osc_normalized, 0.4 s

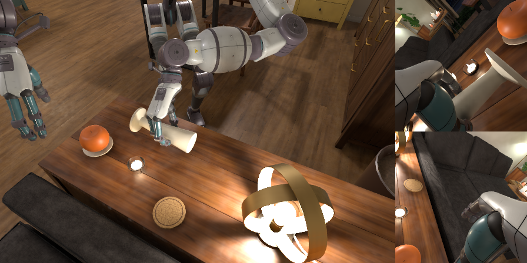R 659 -517 827, 0 0 -100, 100 0 0, 119, tips 21 -14 152, 30 130 154, 6 130 155. L 680 -193 670, 19 16 -97, -74 68 -3, 47, tips 22 -23 153, 30 -89 155, 6 -93 154. Camera 1207 -251 1248, -64 19 -74, 29 96 0

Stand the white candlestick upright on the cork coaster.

[0.000, 0.000, 0.000, 0.000, 0.000, 0.000, -1.00, 0.000, 0.000, 0.000, 0.000, 0.000, 0.000, 0.000, 0.000, 0.000, 0.148, -0.030, 0.203, -0.363, 0.043, 0.233, 0.45, 0.000, 0.000, 0.000, 0.000, 0.000, 0.000, 0.000, 0.000, 0.000]
